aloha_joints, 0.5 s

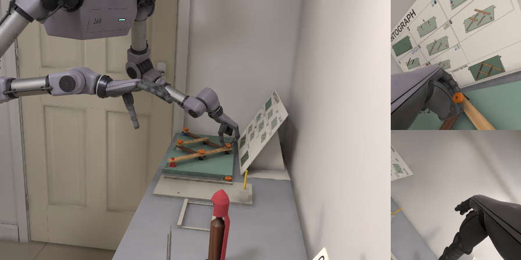R joints -35 30 140 -161 20 168, 351 -149 346, 70 8 -71, 60 48 64, 96, tips 15 -12 123, 26 105 124, 5 106 125, -16 106 122, -40 102 103. L joints -22 22 93 -13 -50 64, 329 470 65, -1 0 -100, -71 -71 1, 24, tips 14 -28 124, 22 -67 125, 5 -67 125, -12 -43 56, -28 -40 51. Torso joints 579. Base. Camera 1007 -1144 690, -44 84 -31, 88 48 6
[-0.378, 0.381, 1.626, -0.232, -0.868, 1.118, 0.25, 0.014, -0.028, 0.124, 0.022, -0.067, 0.125, 0.005, -0.067, 0.125, -0.012, -0.043, 0.056, -0.028, -0.040, 0.051, -0.619, 0.518, 2.451, -2.816, 0.357, 2.937, 1.00, 0.015, -0.012, 0.123, 0.026, 0.105, 0.124, 0.005, 0.106, 0.125, -0.016, 0.106, 0.122, -0.040, 0.102, 0.103, 0.579, 0.000, 0.000, 0.000]

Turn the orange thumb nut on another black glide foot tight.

[-0.072, 0.216, 1.405, -0.412, -1.528, 1.897, 0.27, 0.014, -0.026, 0.124, 0.022, -0.068, 0.125, 0.005, -0.067, 0.125, -0.012, -0.042, 0.058, -0.028, -0.039, 0.053, -0.619, 0.516, 2.449, -2.808, 0.356, 2.928, 1.00, 0.015, -0.012, 0.123, 0.026, 0.105, 0.124, 0.005, 0.106, 0.125, -0.016, 0.106, 0.122, -0.040, 0.102, 0.103, 0.579, 0.000, 0.000, 0.000]
